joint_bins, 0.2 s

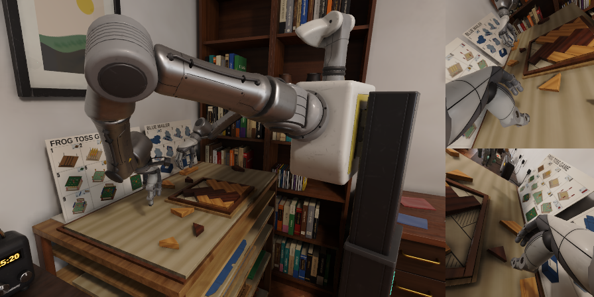R joints 93 28 -125 59 1 34 95, 739 14 91, 1 3 -100, 23 97 3, 36, tips 14 25 134, 26 77 135, 7 77 135, -11 43 71. L joints 84 95 -124 114 -34 12 111, 500 363 105, 3 -3 -100, -70 71 -4, 54, tips 13 -16 134, 25 -86 135, 7 -86 136, -11 -44 71. Torso joints 775. Base. Camera -177 790 449, 63 -74 -22, -76 -65 1

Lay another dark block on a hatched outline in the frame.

126 132 130 142 125 114 129 89 128 128 128 128 128 128 128 128 128 128 128 128 128 128 128 128 128 128 128 134 128 128 128 128 128 128 128 128 128 128 128 128 128 128 128 128
